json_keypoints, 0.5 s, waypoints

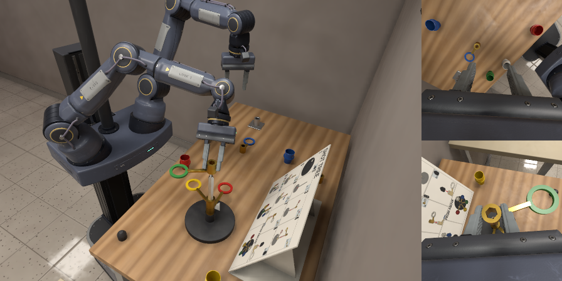R 577 -4 266, 34 -58 -74, -87 -50 0, 30. L 422 302 357, 0 0 -100, -70 -71 0, 54. Base. Camera 956 -454 816, -51 60 -61, 75 66 2
{"right": {"points": [537.0, 66.4, 354.8, 598.9, 8.7, 266.2, 555.7, -16.0, 266.0]}, "left": {"points": [421.9, 302.0, 477.1, 395.5, 276.0, 357.1, 447.5, 328.3, 357.0]}, "base": [0.0, 0.0, 0.000]}

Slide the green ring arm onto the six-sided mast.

{"right": {"points": [533.5, 69.1, 286.1, 592.5, 8.7, 198.2, 555.9, -12.2, 198.1]}, "left": {"points": [421.8, 302.1, 477.0, 395.5, 276.2, 357.0, 447.4, 328.6, 357.0]}, "base": [0.1, 0.2, 0.000]}
